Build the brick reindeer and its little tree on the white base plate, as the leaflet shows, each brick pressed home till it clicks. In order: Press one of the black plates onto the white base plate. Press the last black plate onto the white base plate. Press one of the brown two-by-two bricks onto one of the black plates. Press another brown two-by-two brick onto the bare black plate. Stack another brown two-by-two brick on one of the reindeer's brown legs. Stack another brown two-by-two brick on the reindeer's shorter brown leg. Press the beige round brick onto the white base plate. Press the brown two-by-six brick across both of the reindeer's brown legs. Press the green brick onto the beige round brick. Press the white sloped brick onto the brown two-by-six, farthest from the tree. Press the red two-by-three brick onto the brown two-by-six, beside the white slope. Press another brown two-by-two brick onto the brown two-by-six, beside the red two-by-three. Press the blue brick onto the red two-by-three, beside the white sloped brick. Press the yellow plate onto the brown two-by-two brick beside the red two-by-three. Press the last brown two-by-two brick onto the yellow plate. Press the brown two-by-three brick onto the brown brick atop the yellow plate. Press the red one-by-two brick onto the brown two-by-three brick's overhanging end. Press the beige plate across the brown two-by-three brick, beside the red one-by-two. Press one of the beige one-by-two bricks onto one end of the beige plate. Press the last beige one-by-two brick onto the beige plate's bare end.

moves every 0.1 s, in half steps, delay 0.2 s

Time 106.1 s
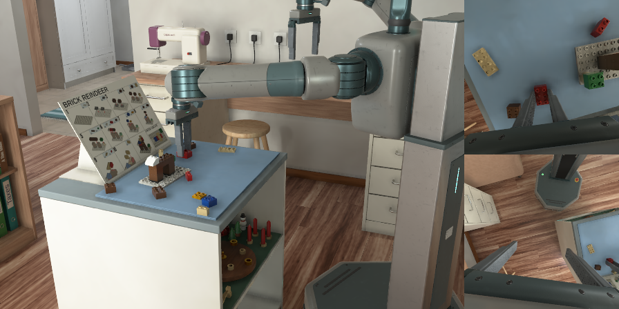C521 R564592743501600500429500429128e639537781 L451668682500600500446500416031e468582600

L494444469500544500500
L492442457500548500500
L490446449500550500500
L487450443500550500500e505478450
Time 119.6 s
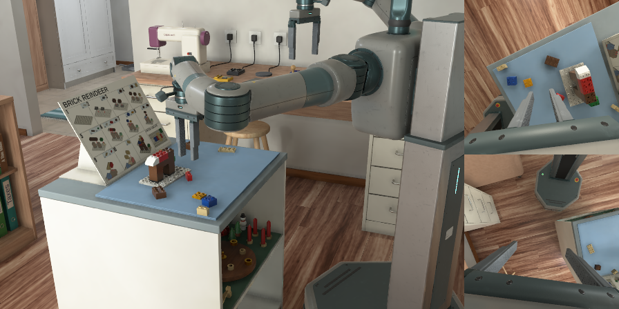C521 R564592743501600500429500429128e639538781 L466645605500600501424500565042e500581524

L556562420500512500500e580522438
L547554436500512500500
L536544451
L521526472498506500500
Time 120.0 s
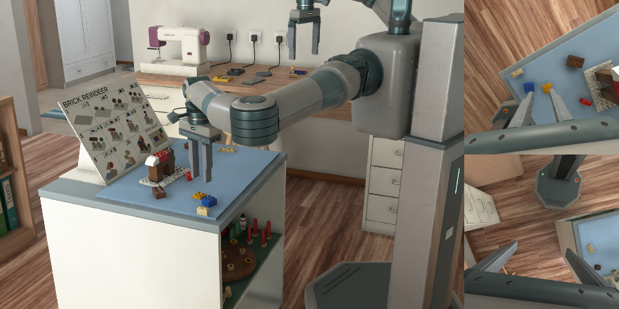C521 R564592743501600500429500429128e638538781 L474654592500600501429499570042e512585515

L512512486
hold
hold
hold
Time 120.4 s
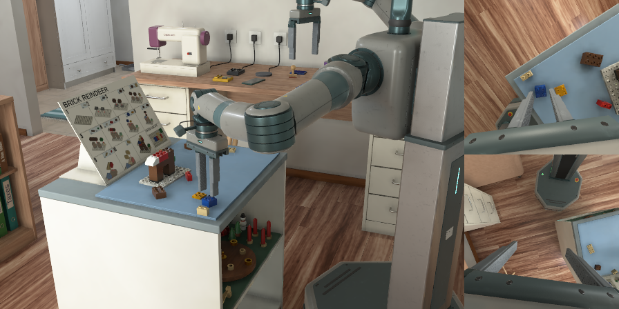C521 R564592743501600500429500429128e638538782 L479660585500600500432500573042e518586510

L504514499
L506530501
L506540501
L504536499
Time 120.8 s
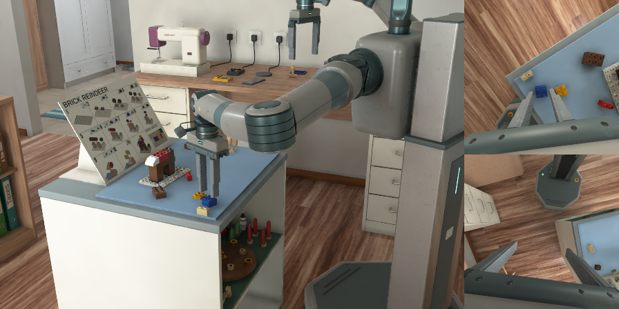C521 R564592743501600500429500429128e638538781 L479662585500600500432500573042e518586510

L502524500
hold
hold
L502498500500500500460
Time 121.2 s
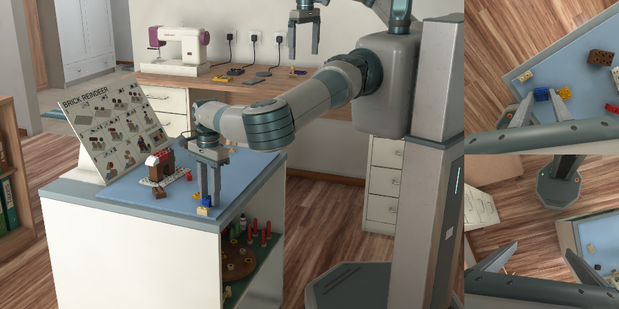C521 R564592743501600500429500429128e638538781 L479668585500600500432500573042e517585511

hold
hold
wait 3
L494476509500496500500
L482456522500492500500
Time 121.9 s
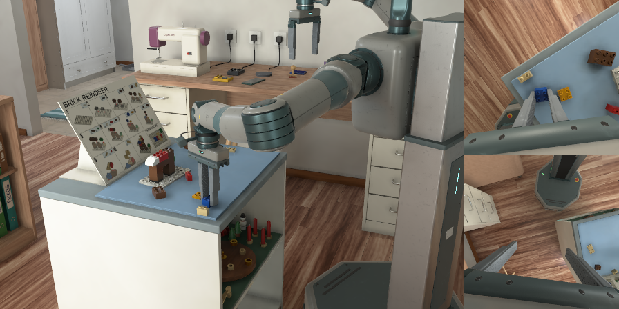C521 R564592743501600500429500429128e638538781 L479668585500600500432500573031e517585511

L458440547500488500500
L437436569500486500500
L422434584500484500500
L415434589500484500500
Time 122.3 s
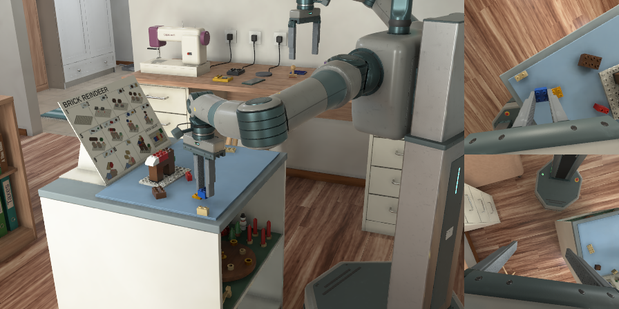C521 R564592743501600500429500429128e638538781 L475661590500600500428500570031e514584513

L415434591500484502500
L415436591500484502500
L415438591500482502500
L413442591500482502500e425472601
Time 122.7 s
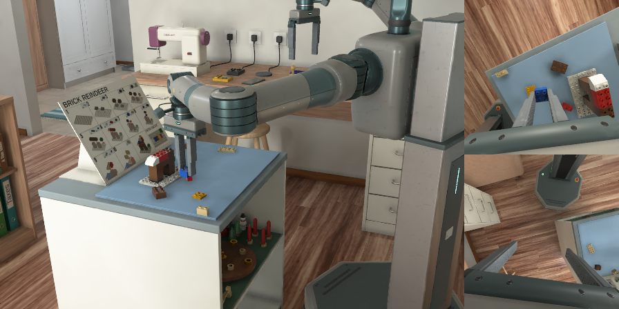C521 R564592743501600500429500429128e638538781 L458649606501600500421500562031e495581530

L417450589500484502500e433470600
L422458584500484502500e441470596
L437476567500486502500e456476579
L453494552500488502500e467484563
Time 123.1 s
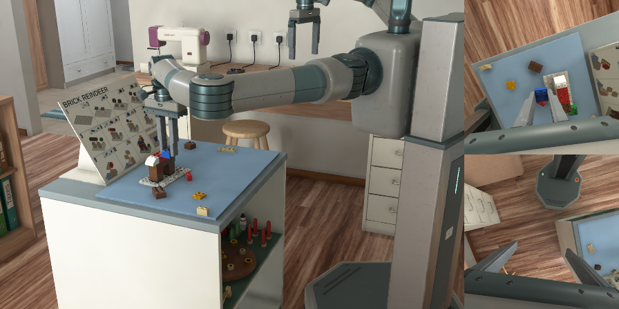C521 R564592743501600500429500429128e638538782 L444641621501600500415501553031e483576546

L473508529e481496538
L488514514
hold
L502504500
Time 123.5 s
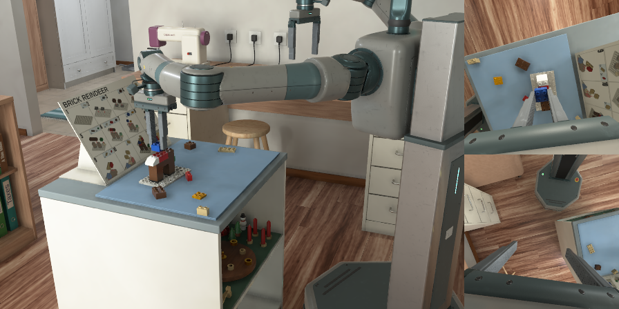C521 R564592743501600500429500429128e639538781 L437641628501600500413501549031e479574553

hold
hold
hold
L501502504
L499506506
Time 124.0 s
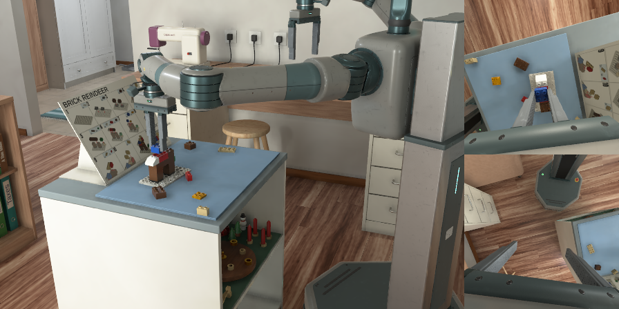C521 R564592743501600500429500429128e639538781 L437642628500600500413500549031e479575554

L499508506
L501506504
L502506502
L502510500
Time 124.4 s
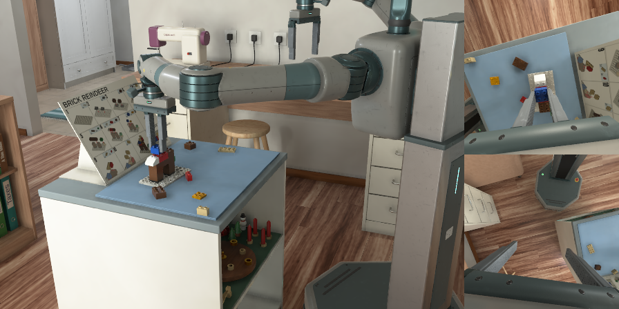C521 R564592743501600500429500429128e639538781 L437644629500600500413500549031e479575554

L502520500
L502526500
L502526500
L502522500
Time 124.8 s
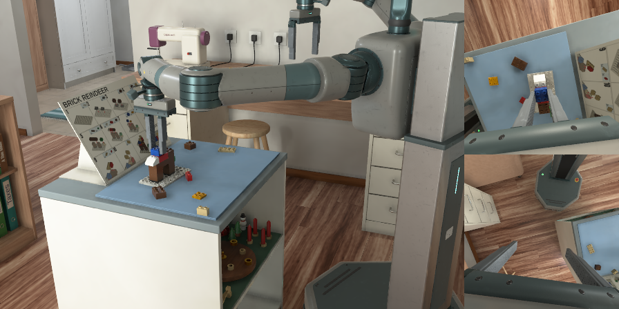C521 R564592743500600500429500429128e638538781 L437645629500600500413500549031e479575555

hold
hold
hold
L502510498
L502500498500500500514
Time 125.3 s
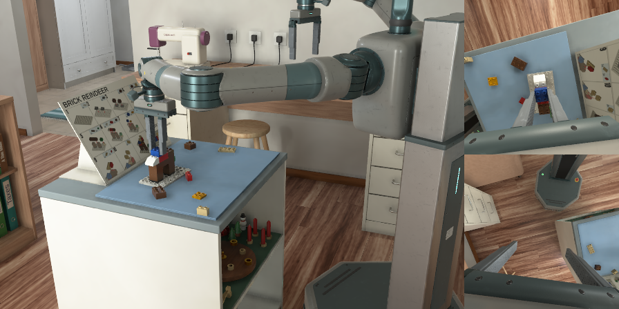C521 R564592743500600500429500429128e638538782 L437646629500600500413500549031e479576555

L502498498
L502494500
hold
L506488501
L504470501
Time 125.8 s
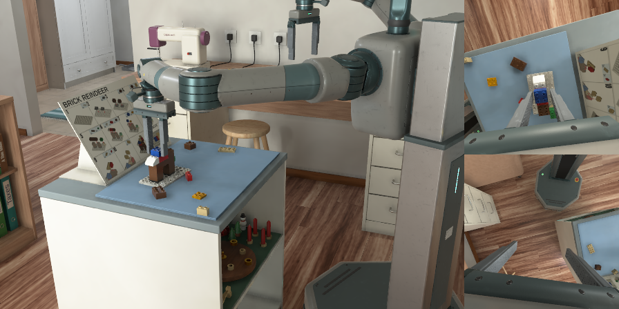C521 R563592743501600500429500429128e638538781 L436646629500600500413500549045e479576555

L504446499
L512420490500502500500
L528408476500502500490
L552430454
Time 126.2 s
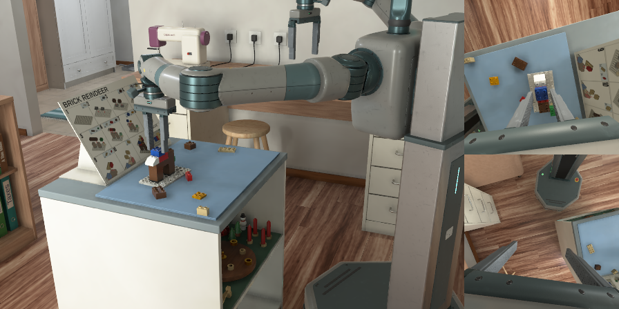C521 R564592743501600500429500429128e639538781 L437642629500600500413500549045e479575554

L571464436500502500500
L583506423
L585534423500504498500
L584554425
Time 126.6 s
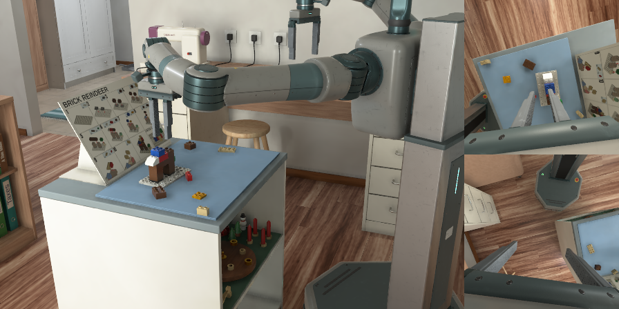C521 R564592743501600500429500429128e639538781 L443631623499600500413499550035e483574547

L581564430
L577574433500502498500
L572580438e559526436
L563584446500504498500e553524447
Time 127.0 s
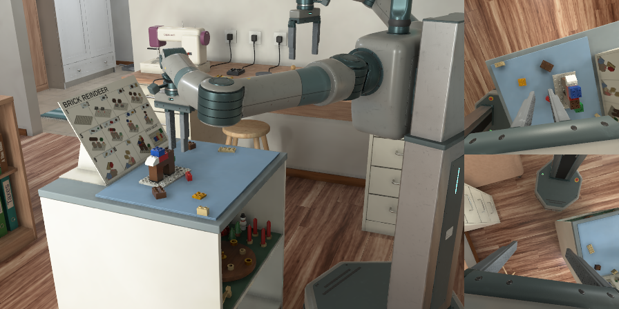C521 R564592743501600500429500429128e638538781 L457638610499600500414499551035e493579533

L551582456e545520457
L537572469e529512472
L525560481500502500500e517508485
L514538489
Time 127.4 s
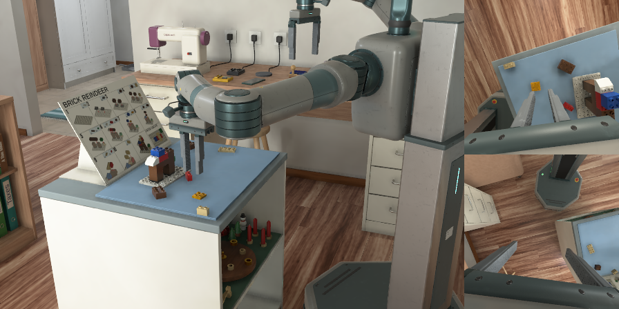C521 R564592743501600500429500429128e638538781 L468652601500600500415500553035e502583523

hold
hold
hold
hold
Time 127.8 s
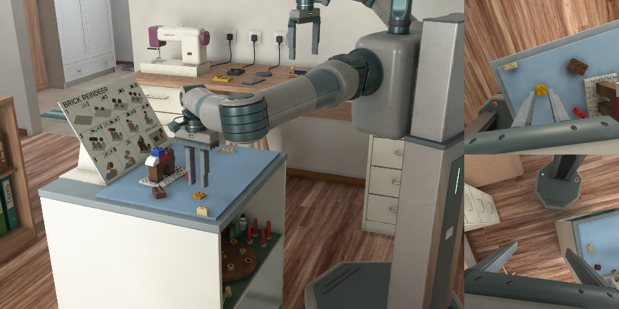C521 R564592743501600500429500429128e638538781 L470660598500600500415500553035e504584520

L502514502
L504532501
L504540501
L504538499
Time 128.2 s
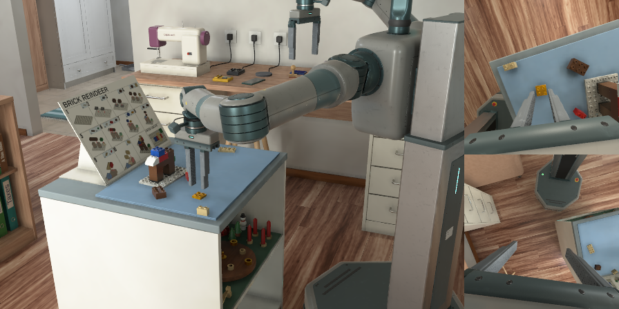C521 R564592743501600500429500429128e638538781 L471663598500600500415500553035e504584521

L502522500
L502510500
hold
L502498500500500500466
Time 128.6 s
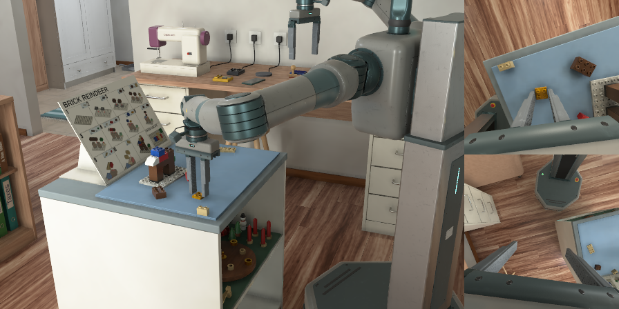C521 R564592743501600500429500429128e638538781 L471668598500600500415500553035e504584521

hold
hold
hold
hold
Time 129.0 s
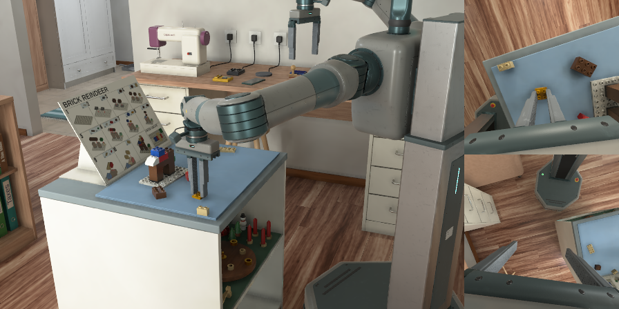C521 R564592743501600500429500429128e638538781 L471668598500600500415500553024e504584521

hold
L493476516
L482452532500498502500
L465424553
L458408567500496500500
L451400578
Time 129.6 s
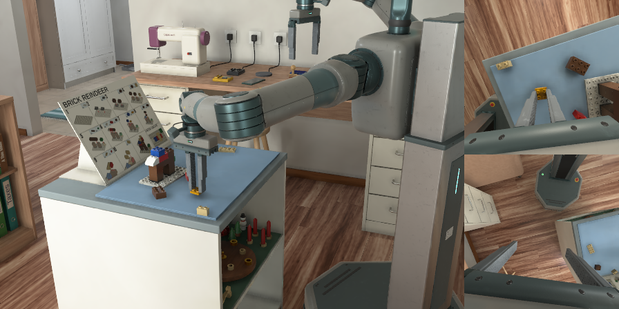C521 R564592743501600500429500429128e638538781 L468662602500600500415500553025e500583524

L448398581
L444400584500498500500
L443402586
L440410593500496502500e439454599
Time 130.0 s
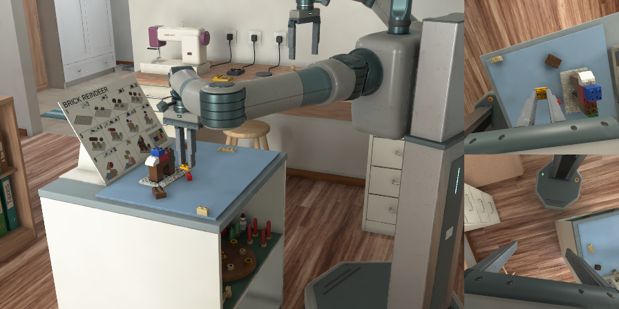C521 R564592743501600500429500429128e638538781 L460647614500600500414500552025e493580533

L439424597e441454607
L440462593500496502500
L448502579
L465538553500498502500
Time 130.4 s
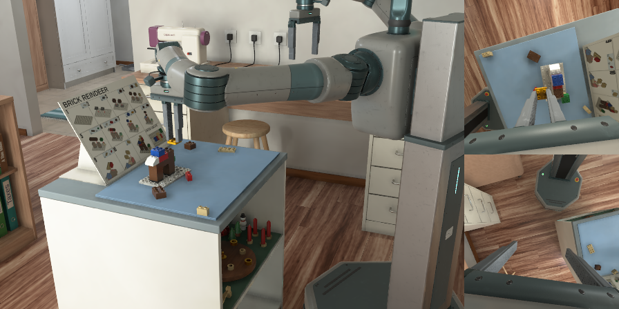C521 R564592743501600500429500429128e638538781 L448633631501600500413500550025e480572552

L481552530500498502500
L494546511
L500532502
L502516500
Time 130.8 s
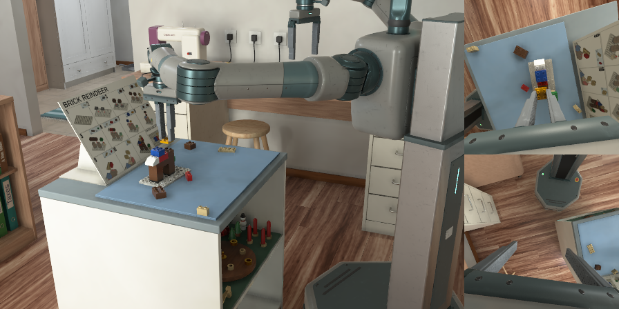C521 R564592743501600500429500429128e638538781 L443639638501600500413501549025e477572559

hold
hold
hold
L501502504
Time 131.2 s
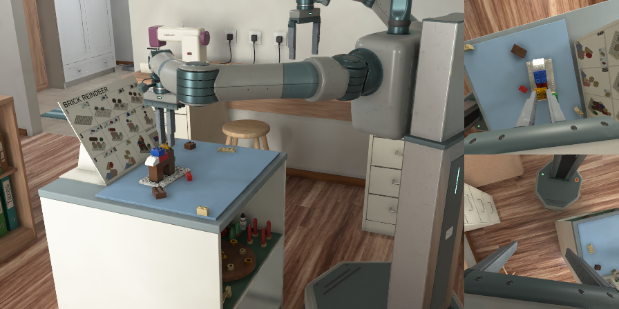C521 R564592743501600500429500429128e639538781 L443642638500600500413500549025e477573560

L501504508
L501506508
L501506506
L502508502
L502510500
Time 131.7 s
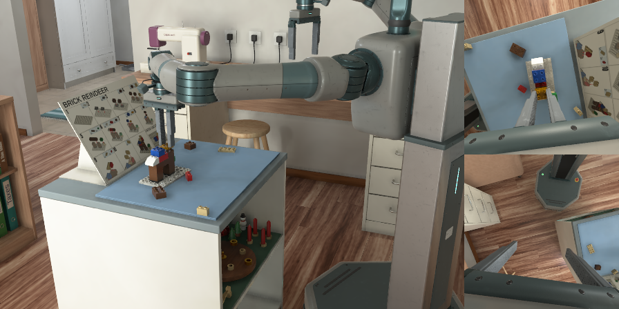C521 R564592743501600500429500429128e639538781 L443644639500600500413500549025e476574561

L502520500
L502526500
L502526500
hold
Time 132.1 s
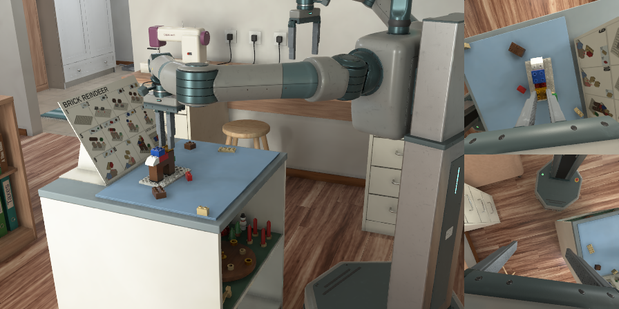C521 R564592743500600500429500429128e638538781 L443645639500600500413500549025e476574561

hold
hold
hold
L502510500
L504500499
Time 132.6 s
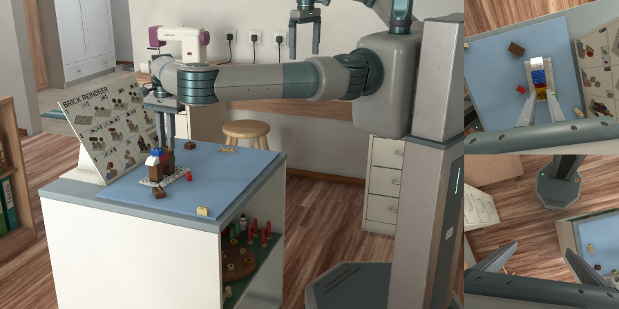C521 R564592743500600500429500429128e638538781 L442646639500600500413499549025e476574561

L504498499
L504498499500500500514
hold
hold
hold
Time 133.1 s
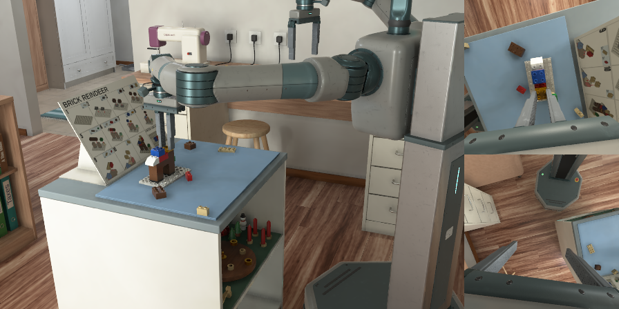C521 R564592743501600500429500429128e638538781 L442646639500600500413500549033e476575561

L502492502
L503474507e496482513
L506456519500502500500e492478524
L511458551500504500500
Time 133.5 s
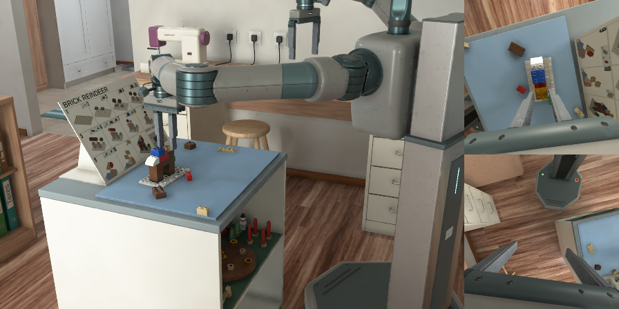C521 R564592743501600500429500429128e639538781 L443645640500600500413500549039e476574561

L520478586500506500500
L525504611500508500500
L525518622500508500500
L527528621500508500500e476498612
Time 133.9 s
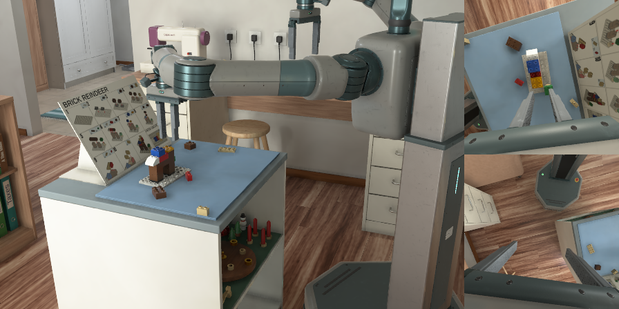C521 R564592743501600500429500429128e639538781 L444640649500600500414500551039e474571567

L526534619500508500500
L526536617500508502500
L526538617502508502504
L526542615502506502500
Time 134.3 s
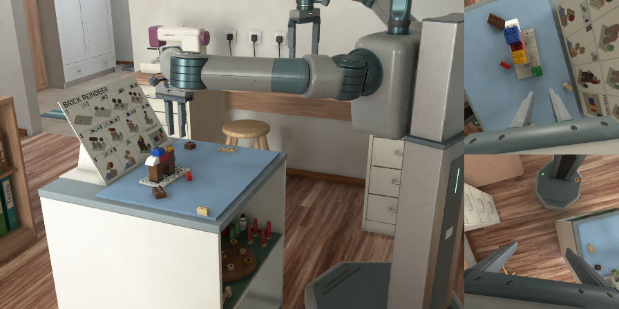C521 R564592743501600500429500429128e638538781 L448645669501600500416501555039e470571585

L526544615502506502500
L524546607500506500500e505518613
L523544600500508500500
L517538580
